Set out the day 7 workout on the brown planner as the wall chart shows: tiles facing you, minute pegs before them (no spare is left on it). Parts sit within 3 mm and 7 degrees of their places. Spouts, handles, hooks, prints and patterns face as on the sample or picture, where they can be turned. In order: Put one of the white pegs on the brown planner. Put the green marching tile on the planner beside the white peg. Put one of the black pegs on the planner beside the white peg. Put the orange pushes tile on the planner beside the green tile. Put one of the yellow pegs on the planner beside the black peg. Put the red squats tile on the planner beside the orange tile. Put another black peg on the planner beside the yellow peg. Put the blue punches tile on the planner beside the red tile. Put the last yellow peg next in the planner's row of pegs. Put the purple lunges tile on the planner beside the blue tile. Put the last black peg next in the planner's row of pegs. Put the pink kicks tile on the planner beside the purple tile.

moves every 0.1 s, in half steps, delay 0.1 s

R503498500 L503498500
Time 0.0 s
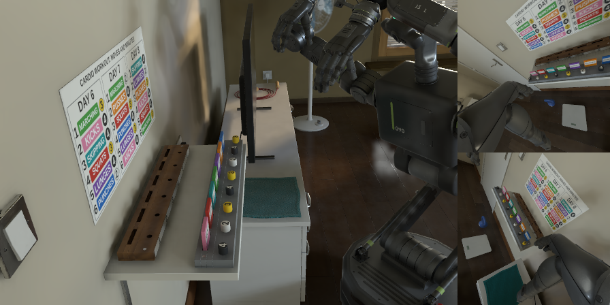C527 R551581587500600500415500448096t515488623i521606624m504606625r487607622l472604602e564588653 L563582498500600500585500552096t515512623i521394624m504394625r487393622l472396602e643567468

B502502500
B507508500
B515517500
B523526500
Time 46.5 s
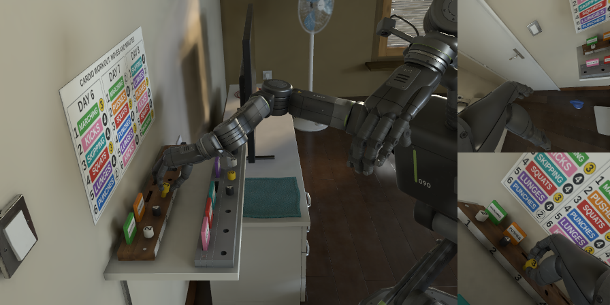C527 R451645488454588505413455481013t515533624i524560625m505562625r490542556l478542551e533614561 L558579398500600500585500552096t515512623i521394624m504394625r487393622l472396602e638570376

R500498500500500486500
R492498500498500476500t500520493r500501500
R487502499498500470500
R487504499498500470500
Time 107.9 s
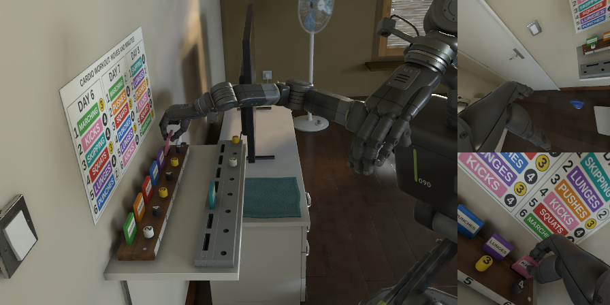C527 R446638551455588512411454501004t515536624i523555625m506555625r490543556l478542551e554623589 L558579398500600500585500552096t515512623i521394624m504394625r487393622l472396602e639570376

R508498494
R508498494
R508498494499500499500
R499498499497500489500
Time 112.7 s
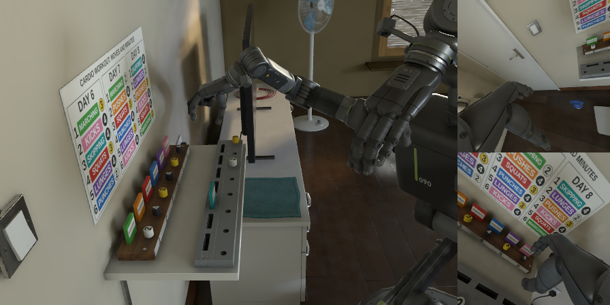C527 R477621545473596503404473503059t515509625i524584625m506584626r490540566l478539559e559623593 L558579398500600500585500552096t515512623i521394624m504394625r487393622l472396602e639569376

hold
hold
hold
hold
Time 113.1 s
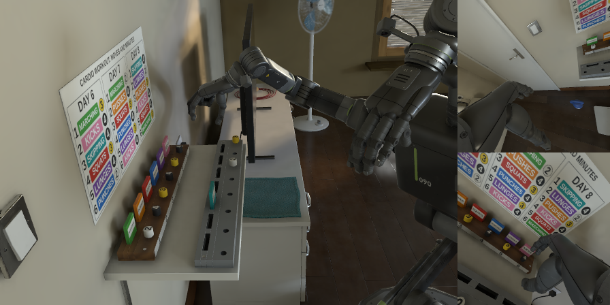C527 R477621545473596503404473503059t515509625i524584625m506584626r490540566l478539559e559623593 L558579398500600500585500552096t515512623i521394624m504394625r487393622l472396602e639569376

hold
hold
hold
hold
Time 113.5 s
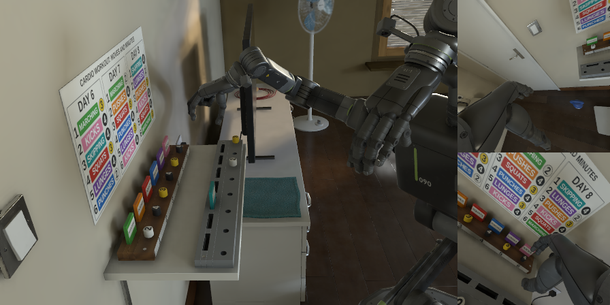C527 R477621545473596503404473503059t515509625i524584625m506584626r490540566l478539559e559623593 L558579398500600500585500552096t515512623i521394624m504394625r487393622l472396602e639569376

done
